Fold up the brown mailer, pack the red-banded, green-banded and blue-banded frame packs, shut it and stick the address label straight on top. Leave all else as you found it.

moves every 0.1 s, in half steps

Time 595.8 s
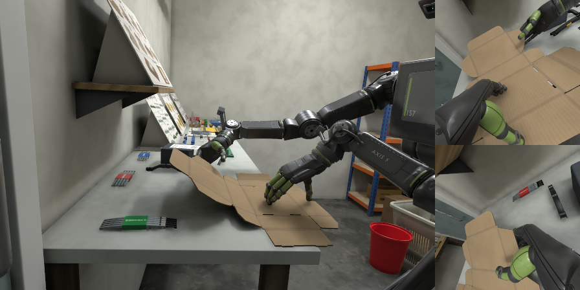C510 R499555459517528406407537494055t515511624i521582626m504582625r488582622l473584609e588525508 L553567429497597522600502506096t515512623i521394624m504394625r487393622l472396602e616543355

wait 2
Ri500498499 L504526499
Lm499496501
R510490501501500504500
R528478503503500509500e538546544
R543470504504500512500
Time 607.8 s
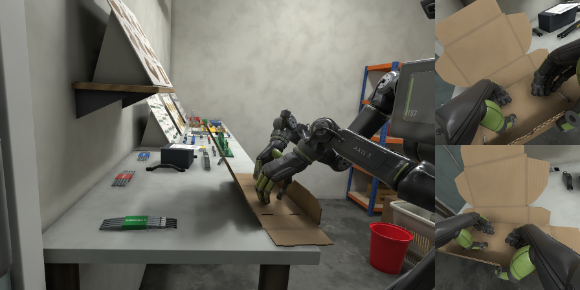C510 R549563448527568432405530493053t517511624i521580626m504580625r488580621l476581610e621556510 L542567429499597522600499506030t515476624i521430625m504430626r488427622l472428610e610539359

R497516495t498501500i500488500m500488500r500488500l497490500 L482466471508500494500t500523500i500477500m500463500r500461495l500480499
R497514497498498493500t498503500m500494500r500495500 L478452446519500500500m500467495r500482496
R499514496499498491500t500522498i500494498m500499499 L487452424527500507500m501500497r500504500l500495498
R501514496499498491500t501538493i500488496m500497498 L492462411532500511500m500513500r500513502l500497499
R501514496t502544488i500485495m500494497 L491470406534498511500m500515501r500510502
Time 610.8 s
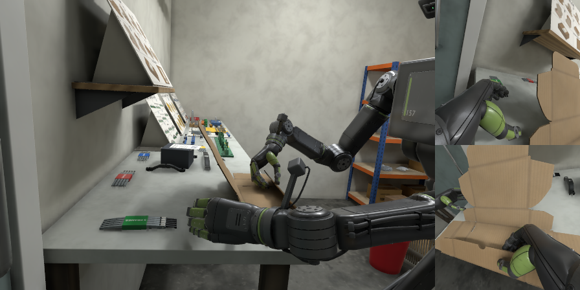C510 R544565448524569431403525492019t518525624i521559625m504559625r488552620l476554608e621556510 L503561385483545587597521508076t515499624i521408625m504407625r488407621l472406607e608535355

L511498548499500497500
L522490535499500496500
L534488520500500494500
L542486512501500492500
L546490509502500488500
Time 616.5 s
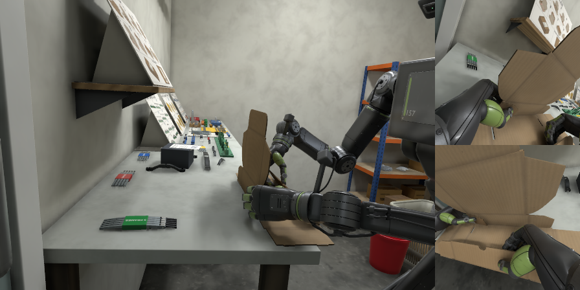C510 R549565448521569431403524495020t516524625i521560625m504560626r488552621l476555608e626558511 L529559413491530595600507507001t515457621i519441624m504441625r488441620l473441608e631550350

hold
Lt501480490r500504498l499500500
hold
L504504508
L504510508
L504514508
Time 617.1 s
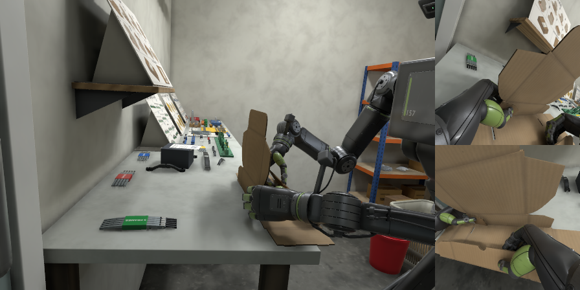C510 R549565448521569431403524495020t516524625i521560625m504560626r488552621l476556608e626558511 L529559413491530595600507507001t516457621i519441624m504442625r488442620l472441608e631550350

L504518508t500481491m500514492r500503499
hold
L506518506
hold
hold
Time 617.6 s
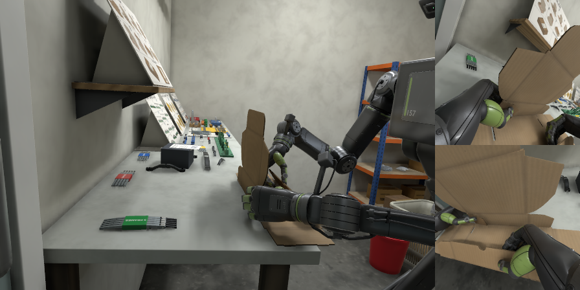C510 R549565448521569431403524495020t516524625i521560625m504560626r488553621l476556608e626558510 L529559413491529595599508507001t516457621i519441624m502442624r488442620l472441608e631550351

R508472501501500498500t499501500i500502501m500502500r499505501l496504501 L506522506t498482492
R509432505502498501500t499494500i500511501m500511500r499513502l496509502 L506524506
R511416516510496509500t500488500i500520501m500515500r500522501l497522502 L508524507t503475485i501516493m502509496r500501500
R520430528520490511500t501487500i500521500m500518500r500522500l499525500
R527444534527488513500i500513499m500514499
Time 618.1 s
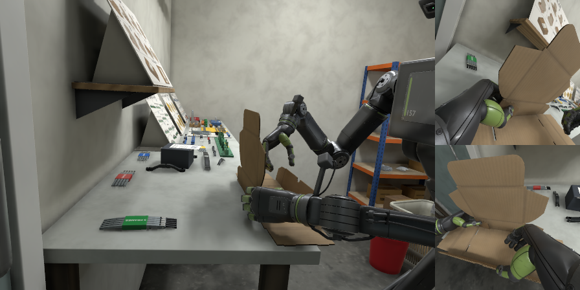C510 R552549452519577440402519493053t515512625i521581626m504578626r487577622l472581611e620555514 L529560413491529595599508507000t519455620i521439624m504441625r488442620l472441608e631551351

R530454542528488516500r500510499l501509498 Lt501478487m501511495r500502500
R540470557527490521500m500504500
R551490569522494524500
R558506580518496527500 Lt500479489i499519492r501503499
R558516578518498529500
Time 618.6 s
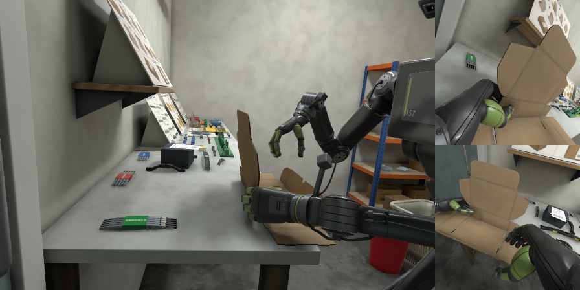C510 R564546471502591459401498490060t515509625i521584625m504585625r487585622l473587609e628552529 L529561414491530595599508507000t521454619i522438625m504442624r488444620l472441608e631551351

R554536554517500531500 Lt498477488i498522491m500512495
R546550526518500529500
R528534509513500519500 Lt497479489i499524490l500501500
R510510501
hold
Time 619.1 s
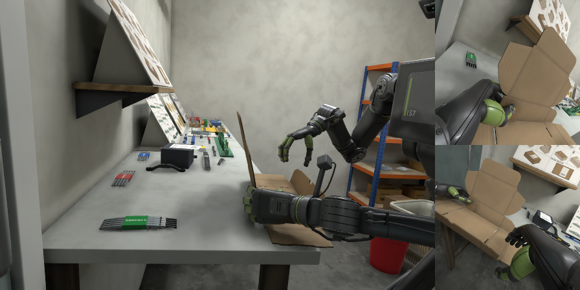C510 R571554477486594469402482489060t515509625i521584625m504585625r487585621l473587609e650554538 L530562414492530595600507506000t524456621i529439625m503445624r488445620l475441608e631551351

Lt493476487m501508496
R500500500
hold
R503500499
R504498499 Lt492475486i490523490l499501500
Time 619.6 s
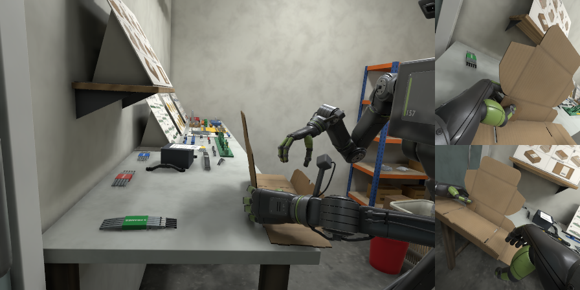C510 R571554477486594469402482489060t515509625i521584625m504585625r487585621l473587609e650554538 L530562414492531595600507506000t525456621i530439625m504445624r488445620l476441608e631551351

hold
hold
Lt493479488l498499500
hold
R491488489
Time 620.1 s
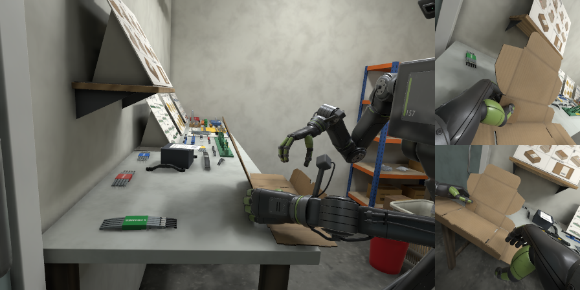C510 R571554477486594469402482489060t515509625i521584625m504585625r487585621l473587609e650554538 L529562414492530595600507506000t522453620i519438625m504445624r488445620l475441608e631551351

R472468470500502500500
R470466444497502501500 Lt492480488i501525489
R483478417497504503500
R497492402497506503500
R505496396496506505500 Lt491480489i504523490
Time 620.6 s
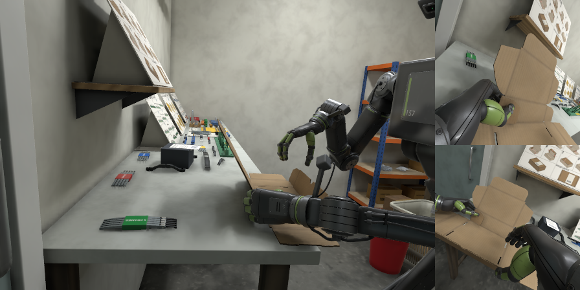C510 R566548457484593467402480493060t515509625i521584625m504585625r487585621l473587609e635558522 L529562414492530595600507506000t522453620i515439625m504446624r488445620l476441608e631551351

R507498397496504505500
R504500398495504503500e473510422
R502510404495504503500e462494456
R500522411e453482484 Lt489480488i504524489
R498536423e461484489
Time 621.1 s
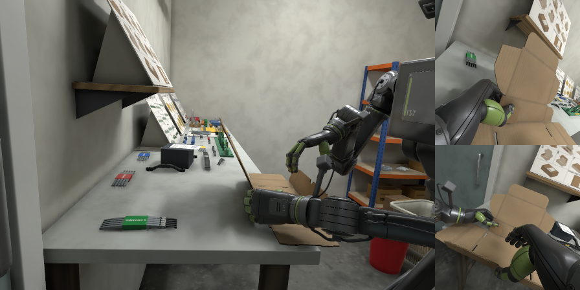C510 R566552430480592466403478497060t515509625i521584625m504585625r487585621l473587609e625559506 L530562414492530595600507506000t522454620i521439625m504445624r488445620l476441608e631551352

R495544437e488498479
R492548453e504506480 Li497523489
R487546475e510506495
R482542492e509504505 Lt487477487i495522490m501507497l498500501
R478530501e504500508
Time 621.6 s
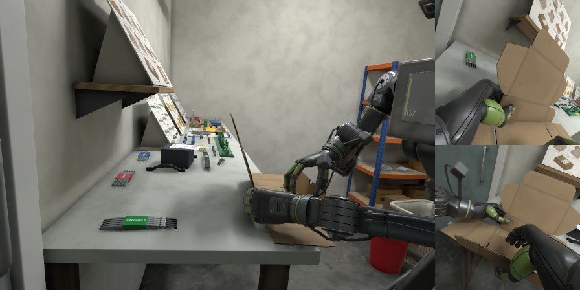C510 R562564422480592465403478497060t515509625i521584625m504585625r487585621l473587609e624559503 L529561414492530595600507506000t521454620i518439625m504445625r488445620l475440609e631551351

R478518503e499498504
R478508501e493496502 Lt489480488i504524489l500501500
R478500501499502502500e490496499
R478498501
R477498501t499506500 Ll497500500
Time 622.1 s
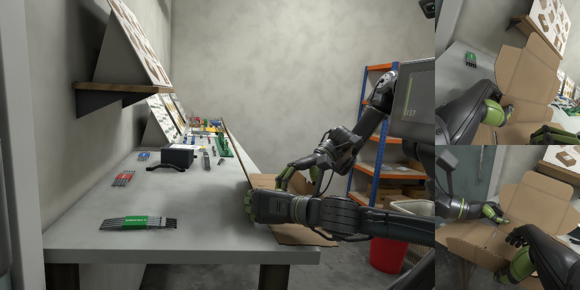C510 R557566422480592465403478497068t515501624i521584625m504585625r487585621l473587609e623558503 L530561414492530595600507506000t520454620i516439625m504445625r488445620l475441609e631551352

R474500502t499510500
R478500503t500514500
Rt500516500 Li503525488m501509495l499501500
Rt500518500
R493500502t499518499
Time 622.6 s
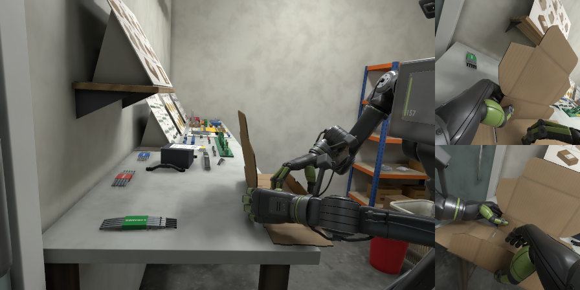C510 R554566422480592465402478497064t515505624i521584625m504585625r487585621l473587609e621557502 L529561414492530595600507507000t520456620i523440625m505443625r488445620l474442609e631551351

Rt499516499 Lt489478488i497522490l501501500
R497498503499500502500t500515499 Lt489477487i496520491
R495498503 Ll499501500
R489496501t501514500 Lt491478488i502522490l498500500
R485496501
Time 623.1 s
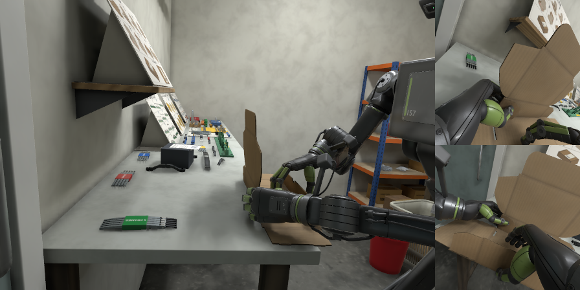C510 R554566422480592465402478497060t514509624i521584625m504585625r487585621l473587609e621557502 L529561414491530595599508507000t518456621i523441625m505442625r488442621l473443609e631551351

R480496502
R480498502 Lt491476486i496517492r500504498l500502500
R485498501t503514500 L505518504
L505522504
Rt503517500 L505526504t494475486l502504499
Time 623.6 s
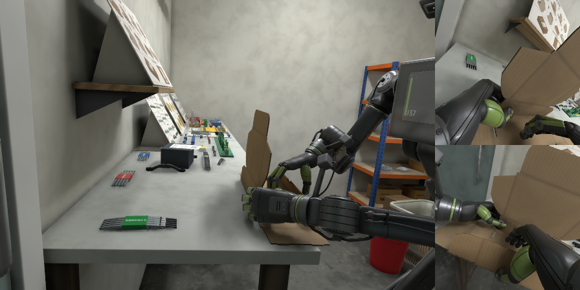C510 R552566422481592465402478497062t514507624i521584625m504585625r487585621l473587609e619556502 L529561414491530595599509507001t516457621i522442624m505442625r488441621l472441610e631551352

Rt503517499 L508530503
Rt504518499 L508530503t504473485i498517493r500503499l500503499
hold
Rt504518499
hold
